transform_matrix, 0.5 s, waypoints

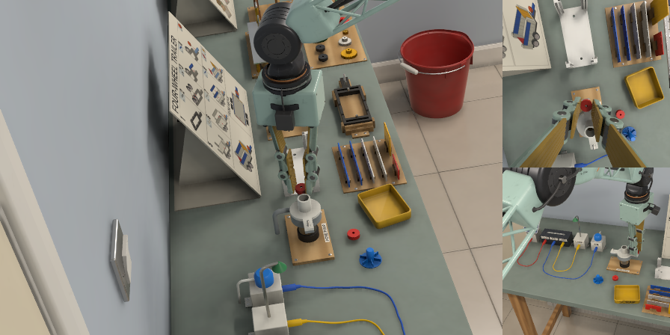R 1005 -308 115, 0 0 -100, -95 31 0, 23. Camera 1065 984 1196, 2 -78 -62, -99 8 -14
matrix: -0.309 -0.951 0.001 1.005 -0.951 0.309 0.003 -0.308 -0.003 0.000 -1.000 0.115; gripper: 0.023

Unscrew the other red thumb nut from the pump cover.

matrix: 0.468 -0.884 -0.002 1.005 -0.884 -0.468 0.002 -0.308 -0.003 0.000 -1.000 0.119; gripper: 0.000
